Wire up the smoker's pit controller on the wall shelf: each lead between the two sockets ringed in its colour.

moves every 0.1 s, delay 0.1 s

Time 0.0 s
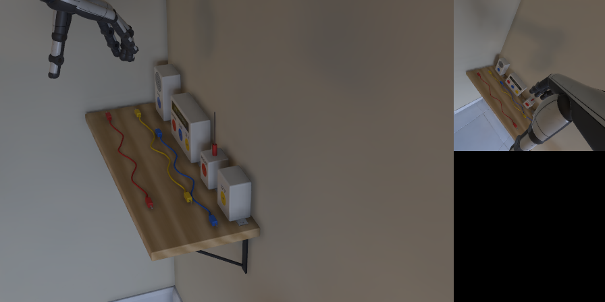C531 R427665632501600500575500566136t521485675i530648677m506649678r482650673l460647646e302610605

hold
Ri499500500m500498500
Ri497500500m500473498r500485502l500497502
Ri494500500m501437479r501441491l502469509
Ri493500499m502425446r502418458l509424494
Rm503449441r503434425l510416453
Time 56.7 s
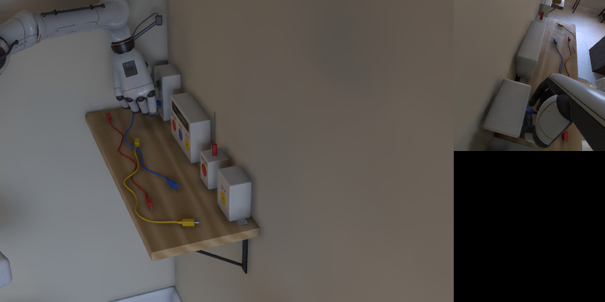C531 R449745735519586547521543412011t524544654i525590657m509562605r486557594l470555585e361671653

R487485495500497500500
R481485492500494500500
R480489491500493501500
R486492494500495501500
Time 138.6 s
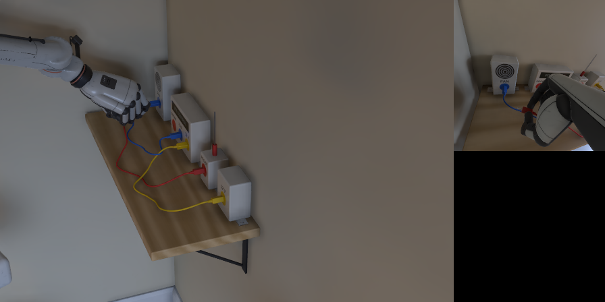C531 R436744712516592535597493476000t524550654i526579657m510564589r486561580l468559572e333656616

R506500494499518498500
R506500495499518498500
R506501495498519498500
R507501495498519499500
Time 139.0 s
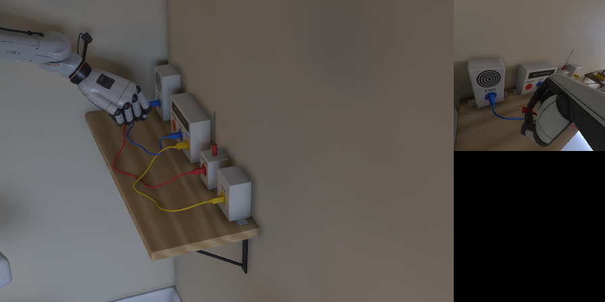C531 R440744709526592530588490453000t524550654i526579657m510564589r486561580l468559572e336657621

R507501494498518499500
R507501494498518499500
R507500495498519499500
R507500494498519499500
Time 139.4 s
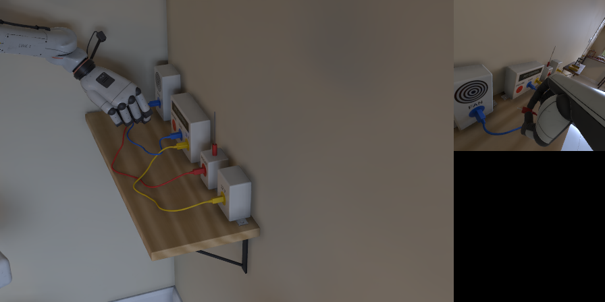C531 R444744706536592518569487429000t524550654i526579657m510564589r486561580l468559572e343660633

R508501493498519499500
R511503492498518499500
R514505489498518499500
R517505489498515499500
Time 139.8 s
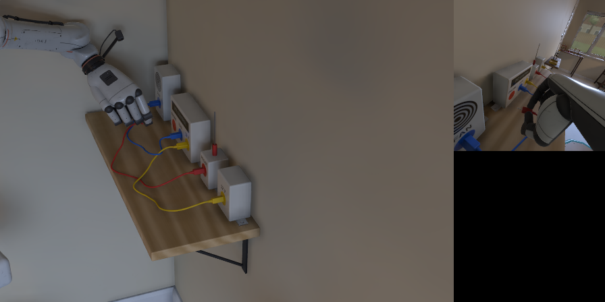C531 R448745702540591504546484412000t524550654i526579657m510564589r486561580l468559572e351664644

R517505492499510499500
R514503495500506499500
R509501498500503500500
R504500499t503514494i503486492m500500499l501501500
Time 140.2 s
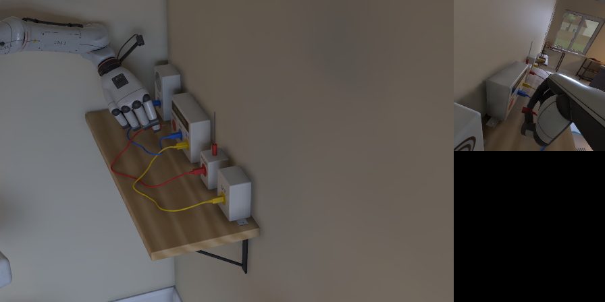C531 R455747699541591498533483407000t524550654i526579657m510564589r486561580l468559572e356667649

Rt502510496i502490494r499501499
Rt502507497i501492496
hold
hold
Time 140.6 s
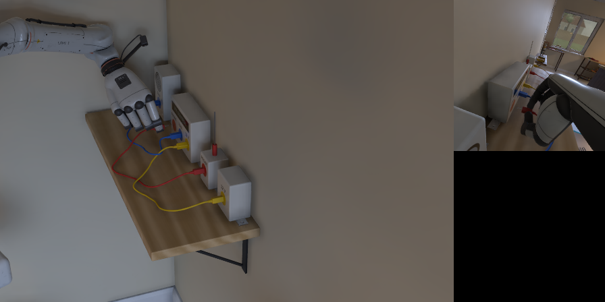C531 R456747699541591497532483407000t525550654i526579657m510564588r485562579l469560572e357668649

hold
R503499499
R506498499
R506498499
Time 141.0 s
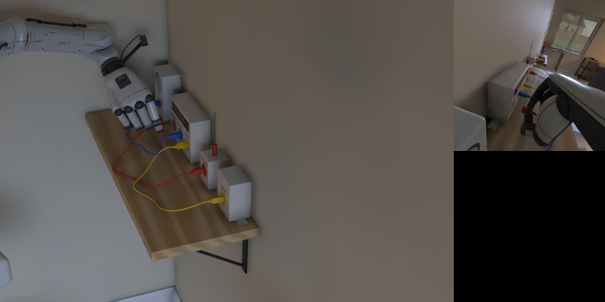C531 R457747699541591497532483407000t525550654i526579657m510564588r485562579l469560572e357668650

R504499500
R503500501
R503499501
R503499500
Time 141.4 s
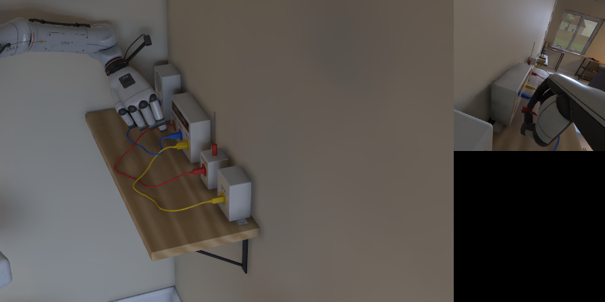C531 R459747700541591497532483407000t525550654i526579657m510564588r485562579l469560572e358669651

R503499500
R503499501
hold
R502499500
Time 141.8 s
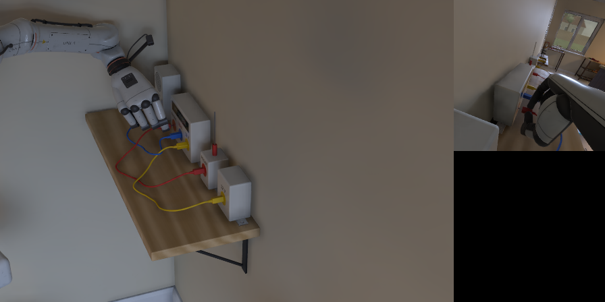C531 R460747700541591497532483407000t525550654i526579657m510564588r485562579l469560572e359670651

Rt502509497i502491495
Rt502511496i502489494
R500499499t502512495i502488493
Rt502516492i503484490m500500501r500499500l501499501
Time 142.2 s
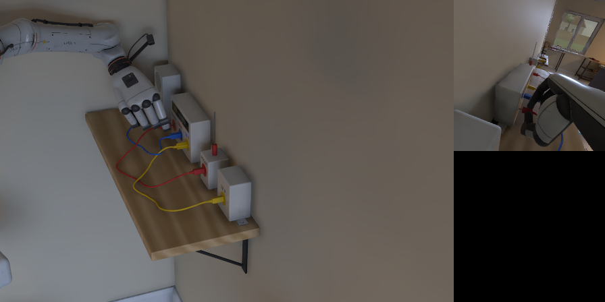C531 R461747701541591497532483407000t524550654i526579657m510564588r485562579l469560572e359670651

R500500499500501499500t504524487i505477484r500499501
R500501500500503499500t504521490i505479487r500500499
R501500500500502499500r500501499
Rt504524488i505477485l500501499
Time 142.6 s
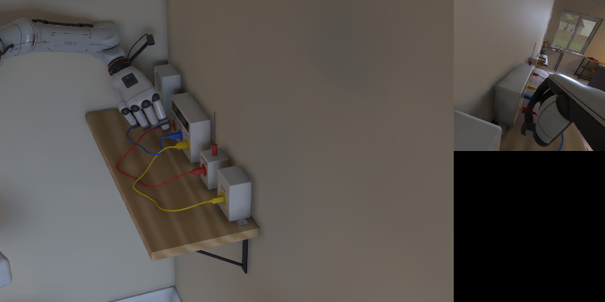C531 R461747701542591496530483406000t524550654i526579657m510564589r485561580l469559573e360671652

Rt505526486i506475483
R502500500
hold
hold
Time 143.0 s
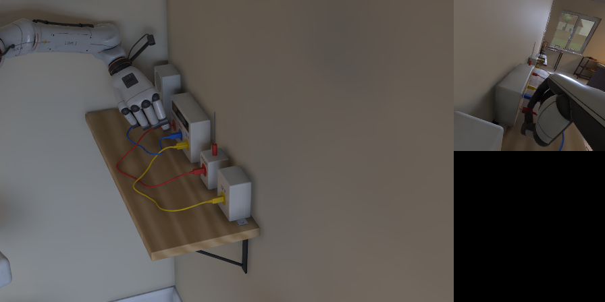C531 R461747701542590497530482406000t524550654i526579657m510564589r486561579l468560572e360671653

R502500500500501500500
R504500501501503500500
R505500501501503499500
R506500501500503499500
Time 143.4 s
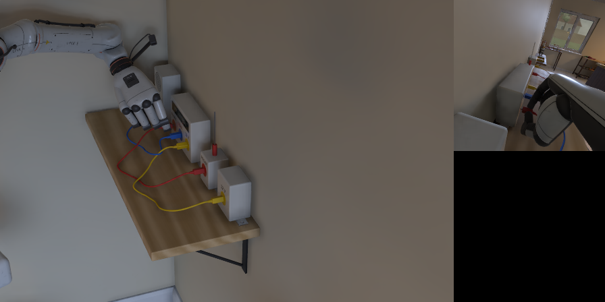C531 R462747701542590496527483405000t524550654i526579657m510564589r486561579l468560572e361672654

R506500501
R507500501500501500500
R507500501500501500500
R507501501
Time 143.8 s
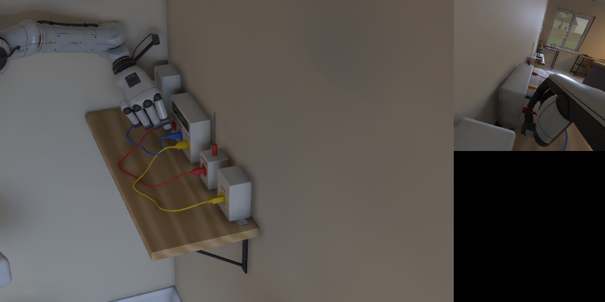C531 R463747702543590495524483404000t523551654i526579657m510564589r486561579l468560572e363673655

hold
R506500501
R506499501
R506498501
R504499500
R502499500
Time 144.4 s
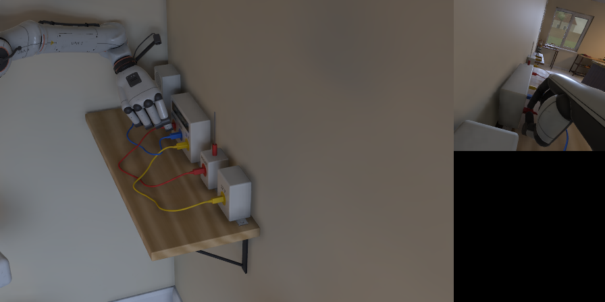C531 R463747702543590495524483404000t522551654i526579657m510564589r486561579l468560572e363674656

Rt506526486
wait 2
Rt503514494i503486492
Rt501500500i500499500
Rt500499500i500501500
Rt500498500i499502500
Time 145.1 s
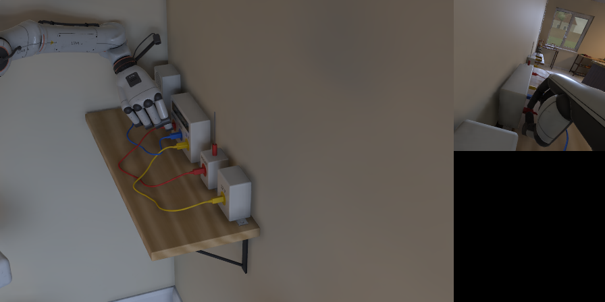C531 R463747702543590495524483405001t522550654i526580658m510564589r486561579l468560572e363674655

R501500499t500498500i500502499
Rt501497500i500502500
Rt501492500i499509499m500499506r500498505l501498505
Rt501494500i499508499m500499508l500499505
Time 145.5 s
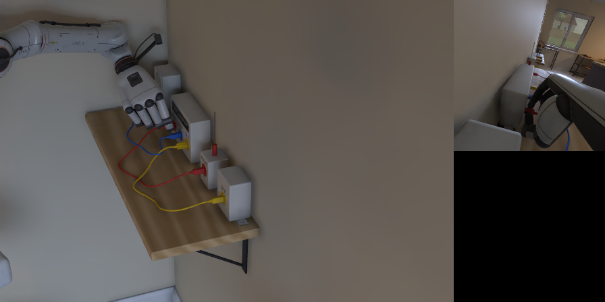C531 R464747702543590495524483405008t523545654i525585657m510563591r486561580l468559573e363674656

Rt501498500i499505499m499500508r500497509l501497507
Rm499500508r500499506l501499505
Rm500499507r500500505l502497505
R499499499i500499500m500499505r500500503l501498504
